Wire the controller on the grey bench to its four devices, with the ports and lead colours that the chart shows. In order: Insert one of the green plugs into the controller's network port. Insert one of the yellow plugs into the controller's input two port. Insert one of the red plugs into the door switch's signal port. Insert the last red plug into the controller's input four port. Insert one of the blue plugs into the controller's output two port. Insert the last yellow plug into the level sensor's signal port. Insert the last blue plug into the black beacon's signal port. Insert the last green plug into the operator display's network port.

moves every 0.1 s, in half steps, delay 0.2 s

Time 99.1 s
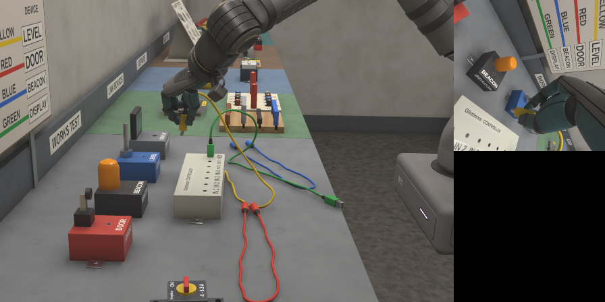C518 R487567504513584552404499526000t512539603i513558605m506538553e571495510

R516602510524470496500
R507576504
R502542500
R500520502
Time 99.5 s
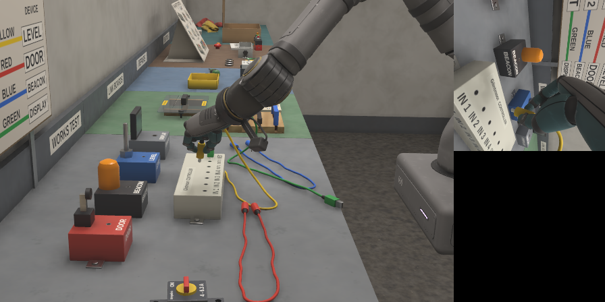C518 R492584509502573569400500504000t513538604i512558605m506538553e568498510

hold
hold
hold
Rt503519491i504480493
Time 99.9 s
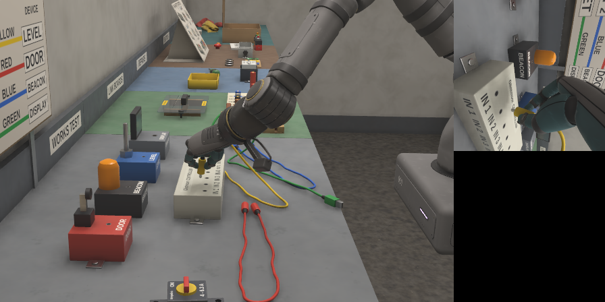C518 R492588509502572569400500502000t513538604i512558605m506538553e566499510

Rt503516492i503482494
Rt502514494i502484495
Rt502513495i501485496
Rt502512495i502487496
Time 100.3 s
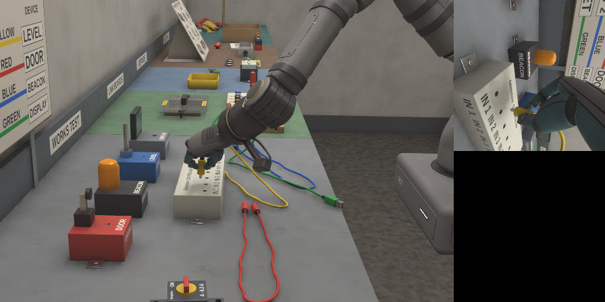C518 R492588509502572569400500503000t514538604i512558605m506538553e566499510

Rt502512495
Ri502488497
Rt501512495
R504502501502500499500t501511495i502489497
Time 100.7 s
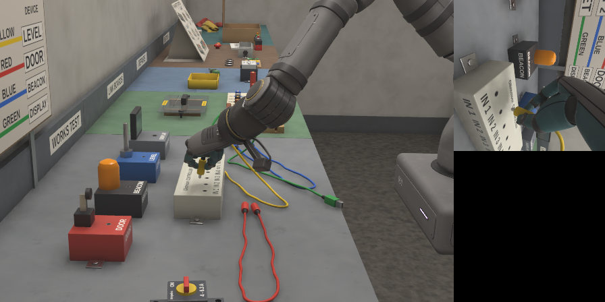C518 R492588509502572569400500503000t514537604i513558605m506538553e566499510

R509506498510500494500
R513512497513500491500t501510496
R511514499513500491500
R506516500508500494500
